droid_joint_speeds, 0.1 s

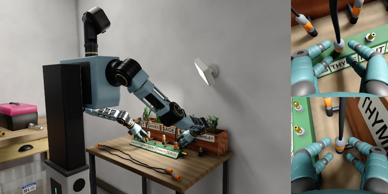R joints 36 22 -29 45 86 -65 -1, 576 -169 857, 20 72 -67, 97 -26 2, 31, tips 19 -23 131, 19 24 131, -19 22 131, -19 -22 131. L joints 30 37 -74 104 0 -53 151, 481 71 864, 65 -22 -73, -34 -94 -3, 31, tips 19 24 131, 19 -24 131, -19 -22 131, -19 22 131. Torso joints 817. Base. Camera -537 -909 1305, 72 68 -11, 68 -73 -2

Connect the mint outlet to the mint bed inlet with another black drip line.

[-0.18, 0.30, -0.10, 0.61, -0.18, -0.02, 0.45, 0.73, 0.000, 0.000, 0.000, 0.000, 0.000, 0.000, 0.000, 0.000, 0.000, 0.000, 0.000, 0.000, 0.11, 0.13, -0.09, 0.24, 0.31, -0.21, -0.30, 0.72, 0.000, 0.000, 0.000, 0.000, 0.000, 0.000, 0.000, 0.000, 0.000, 0.000, 0.000, 0.000, 0.000, 0.000, 0.000, 0.00]
